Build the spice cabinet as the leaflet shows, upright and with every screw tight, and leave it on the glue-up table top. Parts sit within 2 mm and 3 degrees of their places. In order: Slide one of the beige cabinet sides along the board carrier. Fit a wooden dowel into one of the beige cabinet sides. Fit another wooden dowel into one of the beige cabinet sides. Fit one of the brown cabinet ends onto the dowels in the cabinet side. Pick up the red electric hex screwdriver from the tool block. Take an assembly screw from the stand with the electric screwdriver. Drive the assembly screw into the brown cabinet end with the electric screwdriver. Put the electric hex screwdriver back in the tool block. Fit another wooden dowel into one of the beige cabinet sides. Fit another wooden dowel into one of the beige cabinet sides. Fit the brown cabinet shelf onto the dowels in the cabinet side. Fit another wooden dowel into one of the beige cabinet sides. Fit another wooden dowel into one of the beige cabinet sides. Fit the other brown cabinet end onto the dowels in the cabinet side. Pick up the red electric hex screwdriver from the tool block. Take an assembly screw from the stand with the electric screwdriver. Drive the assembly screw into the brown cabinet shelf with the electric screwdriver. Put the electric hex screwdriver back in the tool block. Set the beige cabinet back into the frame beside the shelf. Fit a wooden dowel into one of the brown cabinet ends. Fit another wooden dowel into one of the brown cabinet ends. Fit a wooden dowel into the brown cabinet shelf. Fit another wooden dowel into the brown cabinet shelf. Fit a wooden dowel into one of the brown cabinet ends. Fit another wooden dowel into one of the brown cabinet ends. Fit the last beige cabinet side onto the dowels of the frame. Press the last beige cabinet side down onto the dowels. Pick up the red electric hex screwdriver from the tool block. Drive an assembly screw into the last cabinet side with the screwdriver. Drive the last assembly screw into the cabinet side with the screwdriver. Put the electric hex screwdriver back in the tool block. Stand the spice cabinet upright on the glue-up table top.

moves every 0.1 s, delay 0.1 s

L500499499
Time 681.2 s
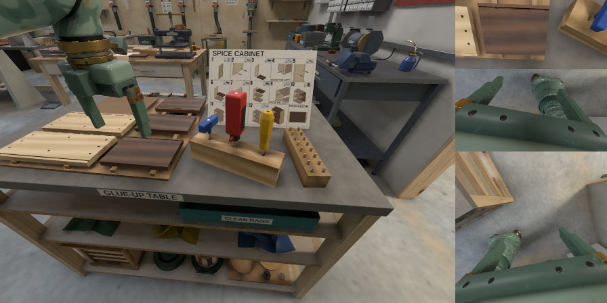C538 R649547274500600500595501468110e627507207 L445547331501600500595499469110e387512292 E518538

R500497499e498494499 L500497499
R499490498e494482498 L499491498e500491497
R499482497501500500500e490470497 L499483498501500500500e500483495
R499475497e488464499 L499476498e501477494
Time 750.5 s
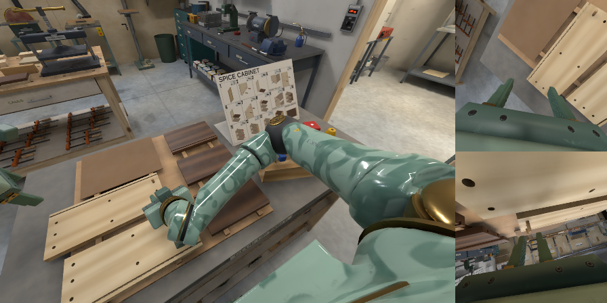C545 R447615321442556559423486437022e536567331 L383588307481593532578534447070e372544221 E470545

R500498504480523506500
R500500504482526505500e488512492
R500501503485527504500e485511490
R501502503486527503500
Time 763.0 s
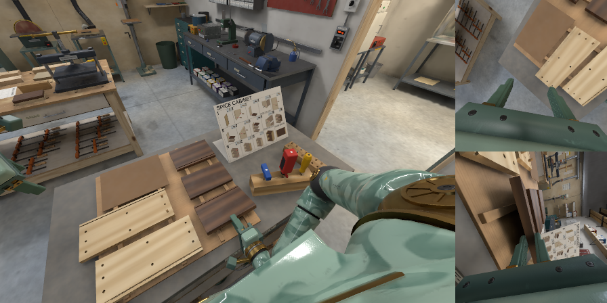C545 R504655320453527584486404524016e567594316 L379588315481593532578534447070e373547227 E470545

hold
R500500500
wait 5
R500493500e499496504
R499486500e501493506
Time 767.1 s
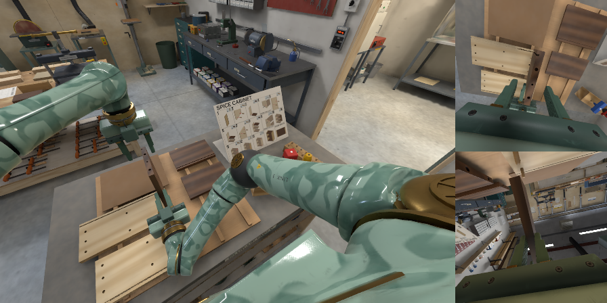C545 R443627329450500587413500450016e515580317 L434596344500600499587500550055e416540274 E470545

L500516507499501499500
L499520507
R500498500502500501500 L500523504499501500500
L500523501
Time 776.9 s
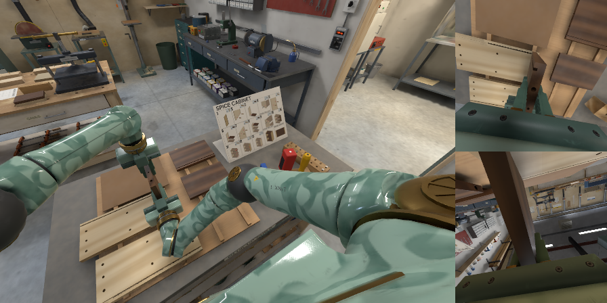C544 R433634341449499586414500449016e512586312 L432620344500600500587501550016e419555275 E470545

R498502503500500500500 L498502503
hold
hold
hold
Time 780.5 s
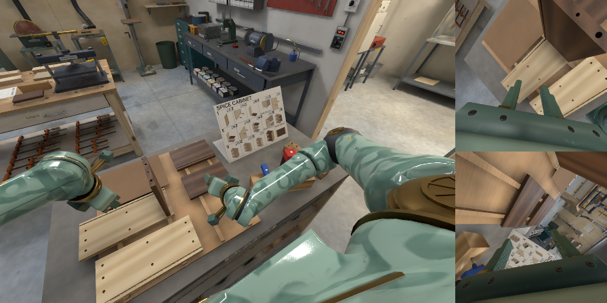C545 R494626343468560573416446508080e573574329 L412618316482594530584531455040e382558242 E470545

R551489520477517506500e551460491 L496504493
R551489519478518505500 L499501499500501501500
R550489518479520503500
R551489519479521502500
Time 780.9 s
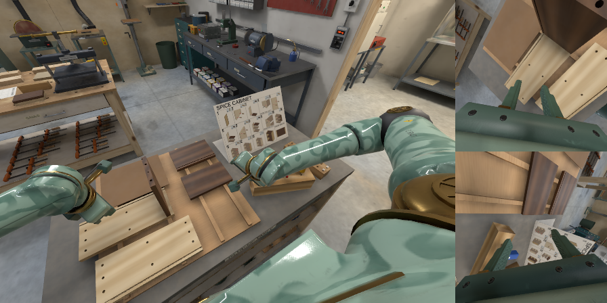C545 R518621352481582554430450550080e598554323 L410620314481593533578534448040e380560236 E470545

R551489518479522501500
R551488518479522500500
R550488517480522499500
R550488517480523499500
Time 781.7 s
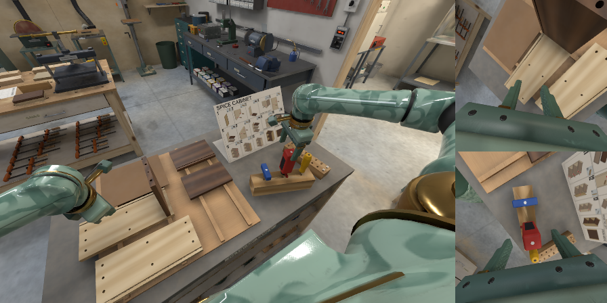C545 R558612366500600506478494597080e611543314 L410620314481593533579534448040e380560237 E470545

R511497503495506500500
hold
R500500499500500499500
hold
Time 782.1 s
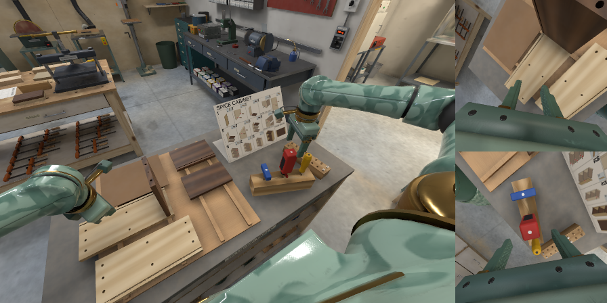C545 R561611367500600501483499599080e611543314 L410620314481593533579534448040e380560237 E470545

hold
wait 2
L500501499
hold
hold
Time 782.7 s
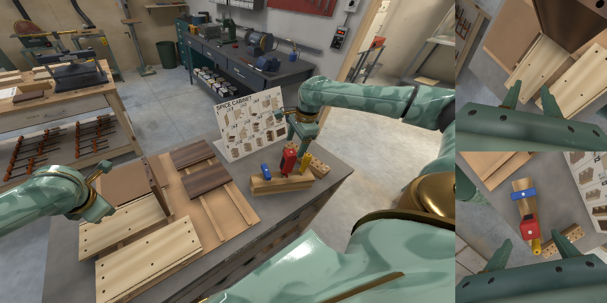C545 R561611367501600501483499599080e610543314 L410620314481593533579534448040e380560237 E470545

R500499500 L500500500
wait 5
R499506499
R498513498
R498520498
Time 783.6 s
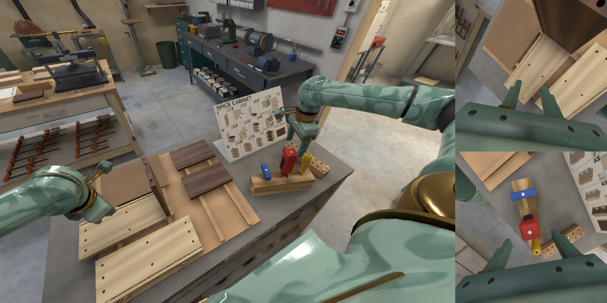C545 R561613367501600501483499599080e610543314 L410620314481593533579534448040e380560237 E470545

R498525499499500499500
R499527499
R500526500
R500521499
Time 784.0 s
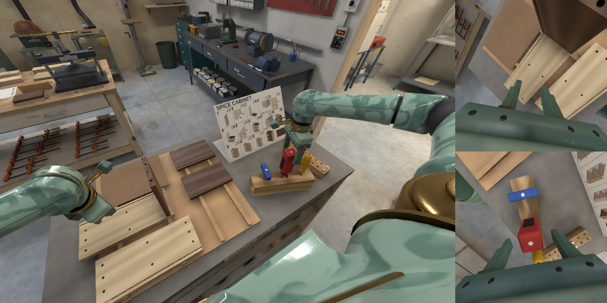C545 R560623366502600500483500599080e608546316 L410620314481593533579534448040e380560237 E470545

R500515499
R500507500
hold
hold
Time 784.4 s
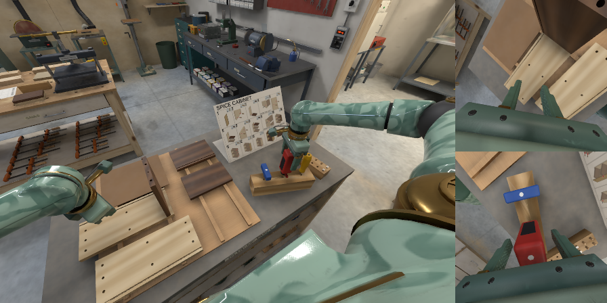C545 R560629367502600500483500599080e607548317 L410620314481593533579534448040e380560237 E470545

R500500499500501500460
R500500499500501500460
R500500499500500500460
R500499500500500500460
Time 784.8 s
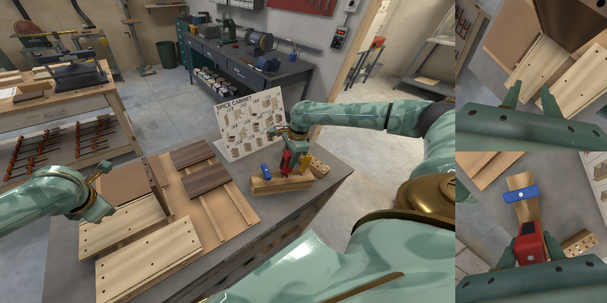C545 R560629367502600500484500599042e607548317 L410620314481593533579534448040e380560237 E470545

R500499500500500500490
R500499500500500500490
R500499500501500500490
hold
hold
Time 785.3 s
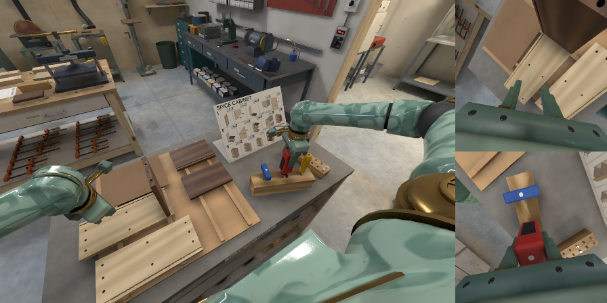C545 R560629366502600500484500599042e607548317 L410620314481593533579534448040e380560237 E470545

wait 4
R500499501
hold
hold
R500490501 L510498498503505500500
R500480501 L523496497506511501500
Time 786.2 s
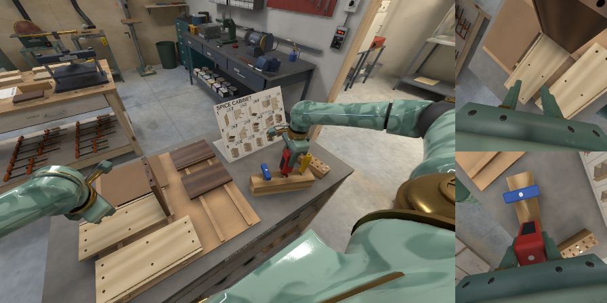C545 R560628366502600499484501599042e607547317 L412620313482592534577535447040e380560236 E470545

R500468501501500501500 L536494496510518502500
R500460500501499501500 L546493496512523503460e502507498
R502456497501497501500 L550492498514525504500e504508501
R504455491501494500500 L550491502515525504500
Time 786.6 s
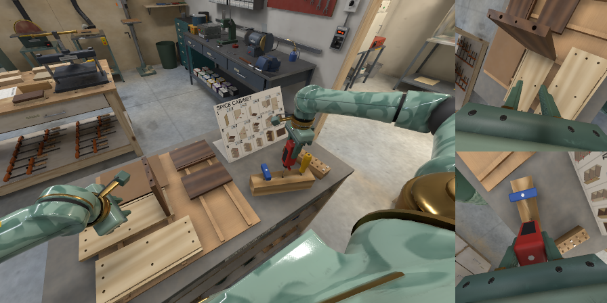C545 R561613367501600500482500598042e610543314 L429618313492584553556548433003e380564235 E470545

R510455480500486500500 L547491505515525504500
R514457470500478501500 L546491508515525505500
R508463466500472501500 L544490511516524506500
R496470468499468500500 L542490514517523506500
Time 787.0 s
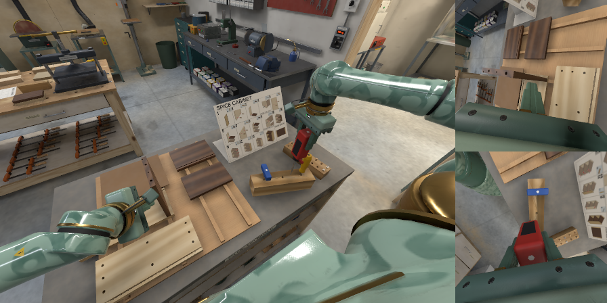C545 R565596356500600501455499589042e617539305 L449614316508571570526566430000e384569239 E470545

R478481476499467500500 L538490519517522506500
R464491484500467501500 L535491523518522507500e510502515
R455496487500467501500 L533491527519522507500
R453497488500467501500e478504529 L531491527518521507500
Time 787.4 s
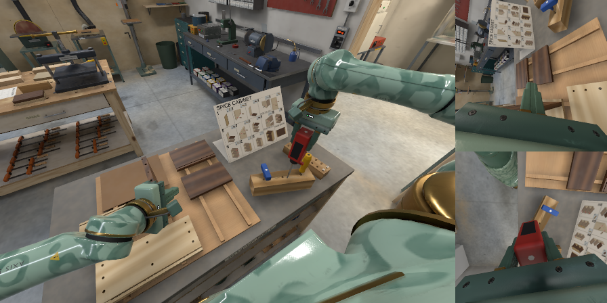C545 R552591348499600501419499558042e615539309 L465610325527553580497584446000e389570244 E470545

R452498488500467501500e473501531 L525492523515517506500
R452499490500467501500 L516494517511511505500
R452499492500467501500 L507497509506506503500
R452498494500467501500 L502498503
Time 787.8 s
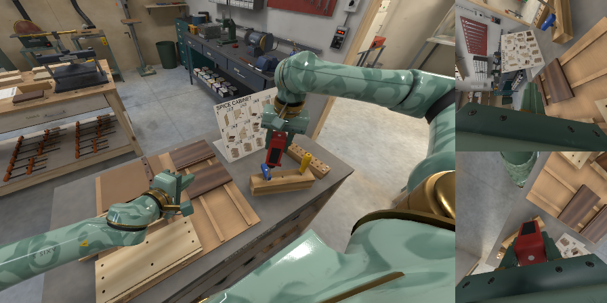C545 R534591344499600500402499519042e606540319 L473608333538542582482591461000e392570249 E470545

R452498496500467501500
R453498497500468501500 L499499500
R454499500500468501500 L499500500
R454499503501467502500
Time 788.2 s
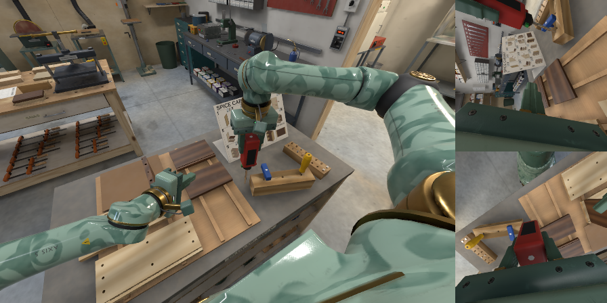C545 R511591343498600499406498465042e584543333 L473607333539542582482591462000e393570249 E470545

R454499505501467502500
R455498506500468501500
R455498507501468501500
R456499508501469501500
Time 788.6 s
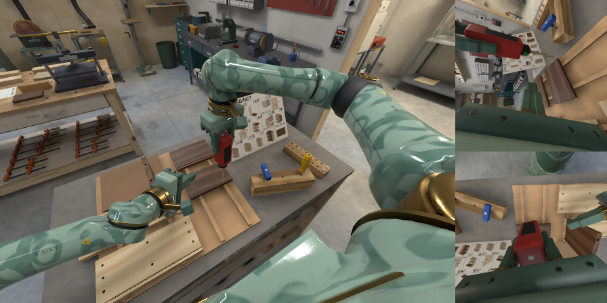C545 R494590345498600498429497429042e570545338 L473608333539542582482591462000e393570249 E470545

R464499507501475501500
R475499504500482501500
R487498502500490501500
hold
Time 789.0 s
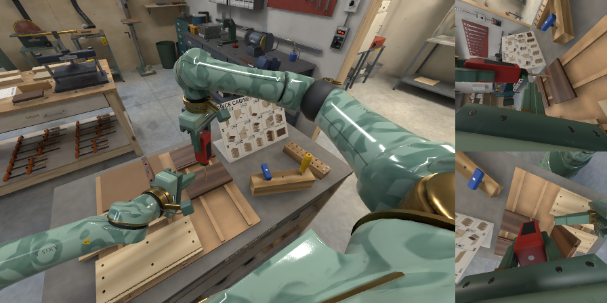C545 R480591348498600498458497409042e553548340 L473608333539542582482591462000e393570249 E470545

hold
hold
hold
hold
hold
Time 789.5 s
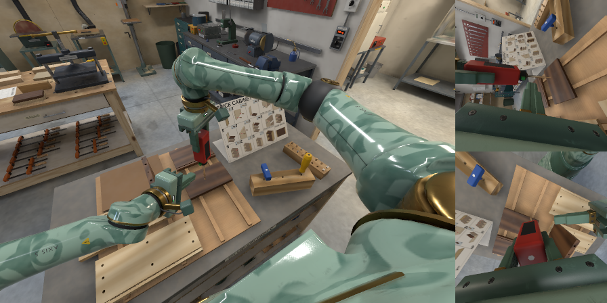C545 R480591348497600498458497409042e553548340 L473608333539542582482591462000e393570249 E470545

R501499499
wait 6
L501499501
L501499503
L502500504
L502500505
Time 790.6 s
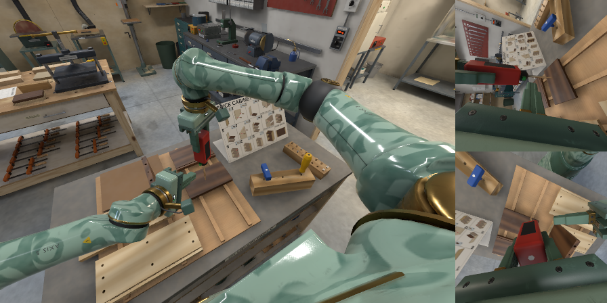C545 R480591348497600498458497409042e553548340 L473607334539542582482591462000e393570250 E470545

L502500505
L502499505
L503500505
L503500505
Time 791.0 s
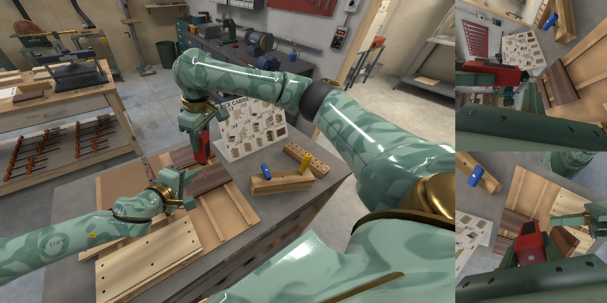C545 R480591348497600498458497409042e553548340 L474608336539542582482591462000e394570251 E470545

L502500504
L502499504
L503499504
L503500505
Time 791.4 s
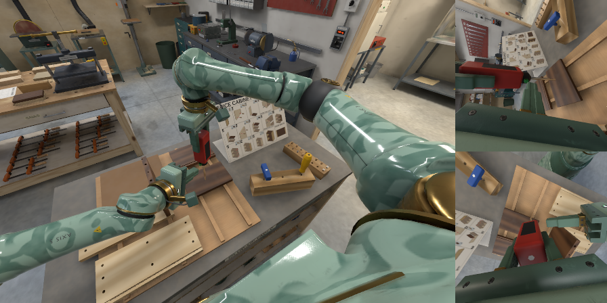C545 R480591348497600498458497409042e553548340 L475608339539542582482591462000e396569254 E470545

L502500505
L502500505
L503499504500501500500
L503499504
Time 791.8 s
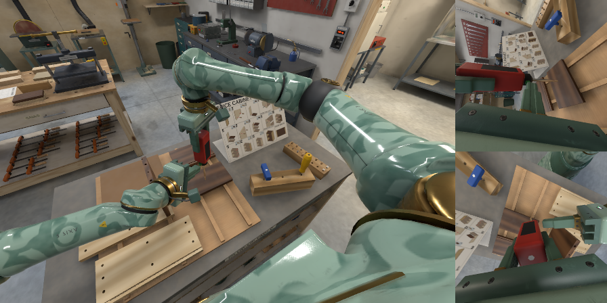C545 R480591348497600498458497409042e553549340 L476608341539542582482591462000e398569255 E470545

L503500505
L502500505
L502499505
L503499504
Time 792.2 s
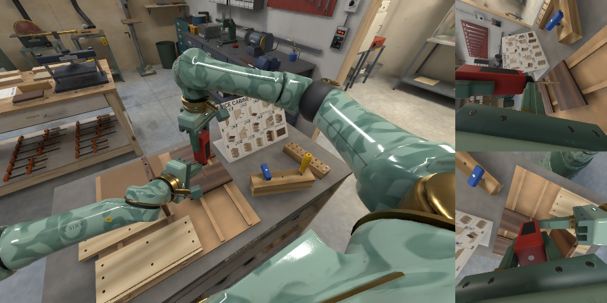C545 R480591348497600498458497409042e553549340 L477608343539542582482591462000e399569256 E470545

L503499505
L503499504
hold
hold
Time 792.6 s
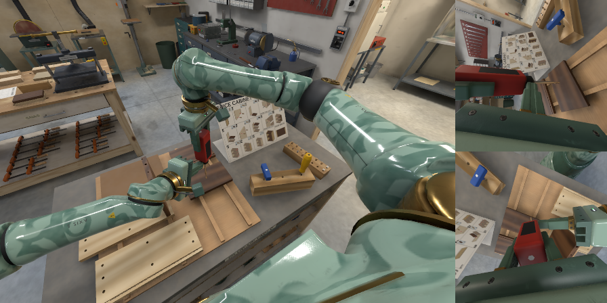C545 R481591349499600500457500409042e553548340 L478608345539542582482591462000e400568258 E470545

R508499502498507502500 L498498495
R519499508498514502500 L495498488
R533499519499523501500 L490499478500499501500
R543499525499529500500 L485500471498497500500
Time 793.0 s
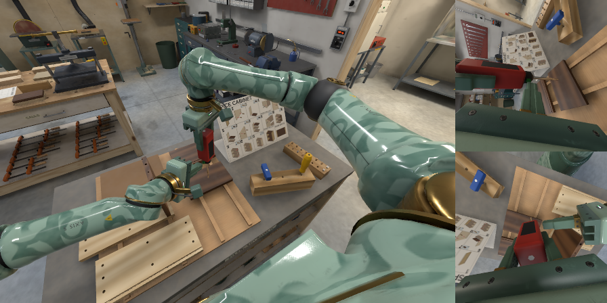C545 R484591350497600499449497414042e558548339 L477608343539542582482591462000e399569256 E470545

R547498528500532499500 L475506470492491497500
R547498528500533499500 L466512472486484494500e481498479
R547498528500533499500 L461514475482480492500
R547499528500532500500 L459516476480477492500
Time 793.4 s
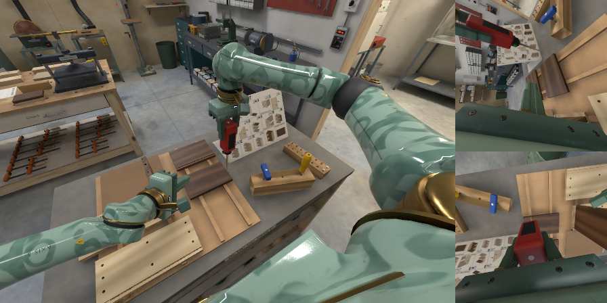C545 R506591363496600500413497451042e577545336 L464611329528552581494585448000e389569245 E470545

R547499527501532500500 L460517476480476492500
R547499528500533499500 L459517476480475492500
R547498528500533499500 L458516475481474493500
R547499528500532499500 L458516474482473494500
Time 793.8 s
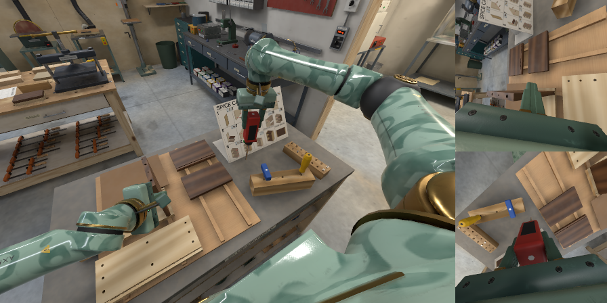C545 R525591376497600501400497497042e587544332 L447618320509571570525566429000e384568238 E470545

R547499528500532499500 L459516474484472495500e492495489
R548499528501532500500 L459516474484472495500
R547499527501532500500 L459515474485472496500
R547499525500533500500 L461515474486472497500
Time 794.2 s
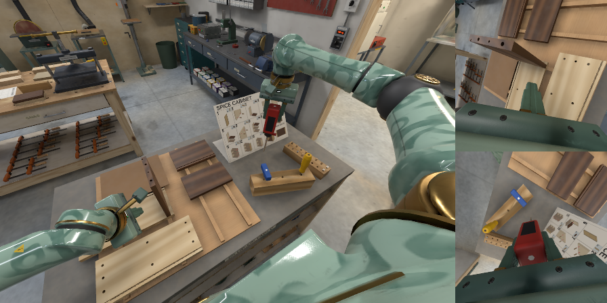C545 R546591388498600502410497544042e592543329 L430624309491585552558547433000e380567233 E470545

R549501523500532499500 L468512479488477498500
R552503520501532499500 L476509484491482498500
R553507512501531499500 L488504492495490499500
R554510503500529500500
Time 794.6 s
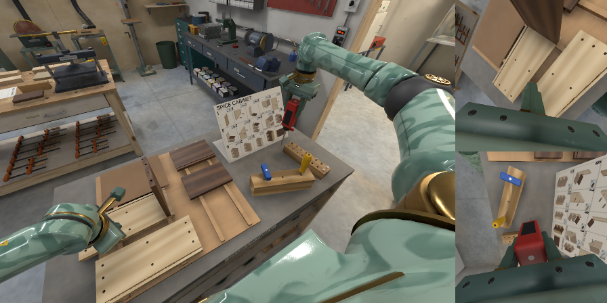C545 R567593397499600503441497581042e595542327 L418629301481592534578536448000e379566231 E470545

R554513495500526500500
R552515489500524500500
R549518481500520499500
R547519476500517499500 L500500499
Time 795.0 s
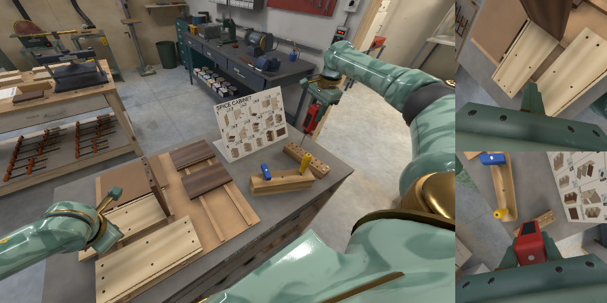C545 R587599396500600503471497596042e601543322 L417629301480592533578535449000e379566231 E470545

R545520472500515500500
R542519471500513500500
R534515476500511500500
R524511482500508500500
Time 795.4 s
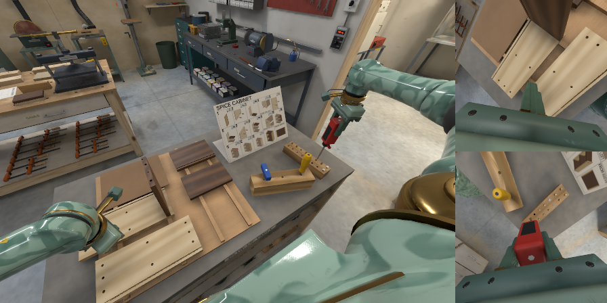C545 R608609384501600503496497600042e614542309 L417629301480592533578535449000e379566231 E470545

R512505491
hold
R500498499
hold
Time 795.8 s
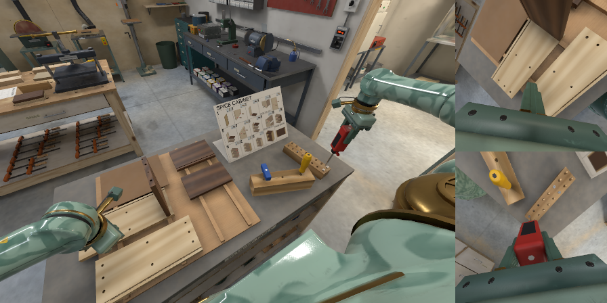C545 R613612380501600503501497600042e616541307 L417629301480592533578535449000e379566231 E470545

hold
hold
hold
hold
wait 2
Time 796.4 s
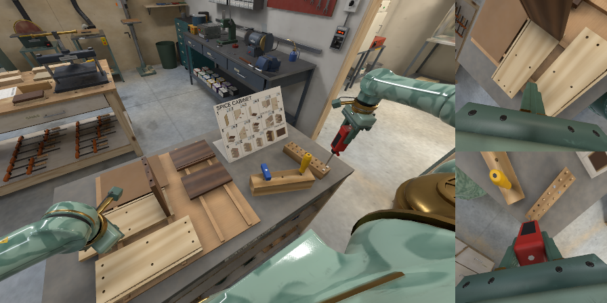C545 R613612380501600503501497600042e616541307 L418629301480592533578535449000e379566231 E470545

R499498500
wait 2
R500498499
hold
R500499499
R500503499500501500500
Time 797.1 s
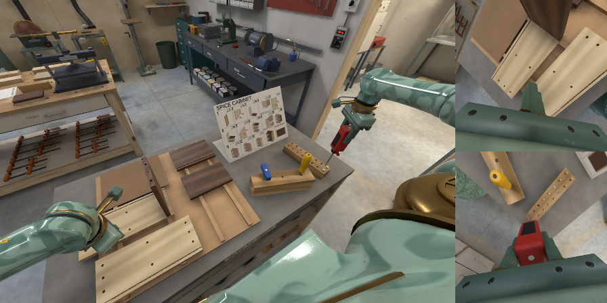C545 R613611380501600503501497600042e616541307 L418629301480592533578535449000e379566231 E470545

R499507498499501500500
R499509498498500500500
R500509498
R500507499
